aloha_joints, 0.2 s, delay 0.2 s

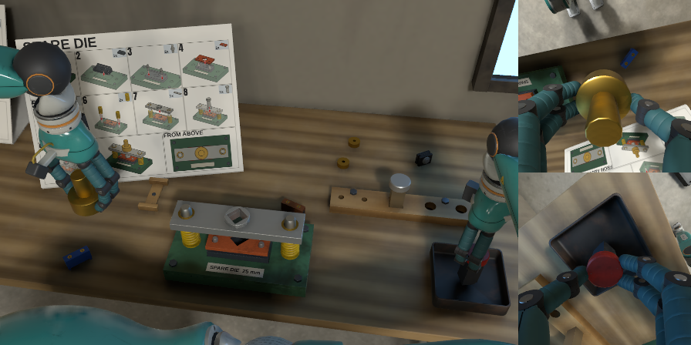R joints -29 90 66 96 -83 101 42, 335 -588 89, 0 0 -100, -76 65 0, 29, tips 0 -25 145, 12 23 146, -12 20 146. L joints 154 55 -95 109 -53 82 146, 395 38 191, 0 0 -100, 41 91 0, 47, tips 0 32 146, 12 -32 147, -12 -31 147. Torso joints 383. Base. Camera -231 -252 844, 71 1 -70, -1 -100 -3
[2.684, 0.962, -1.658, 1.908, -0.921, 1.439, 2.542, 0.37, 0.000, 0.032, 0.146, 0.012, -0.032, 0.147, -0.012, -0.031, 0.147, -0.503, 1.573, 1.148, 1.682, -1.454, 1.771, 0.724, 0.23, 0.000, -0.025, 0.145, 0.012, 0.023, 0.146, -0.012, 0.020, 0.146, 0.383, 0.000, 0.000, 0.000]

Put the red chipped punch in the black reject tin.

[2.685, 0.961, -1.656, 1.906, -0.919, 1.441, 2.542, 0.26, 0.000, 0.008, 0.139, 0.012, -0.012, 0.142, -0.012, -0.013, 0.142, -0.505, 1.566, 1.127, 1.689, -1.459, 1.747, 0.723, 0.11, 0.000, -0.003, 0.136, 0.012, 0.005, 0.140, -0.012, 0.004, 0.140, 0.383, 0.000, 0.000, 0.000]
